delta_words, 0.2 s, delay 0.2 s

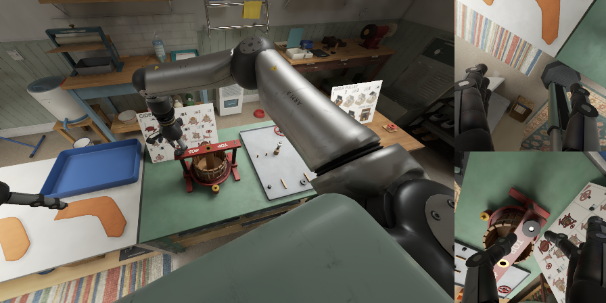R -210 522 420, 0 100 1, -80 0 60, 43, tips 0 -31 144, 23 91 139, 0 30 146, -23 88 139. L -474 376 81, -16 98 -14, 77 21 60, 126, tips 0 76 145, 23 -74 147, 0 -74 147, -23 -74 147. Base. Head -24 52. Camera 1593, 1 79 61, 100 -2 0

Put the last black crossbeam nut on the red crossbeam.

R right 30 up 15 ccw 32 open 4t500497501i500509492m500501500r500514490 L right 0 B500500500
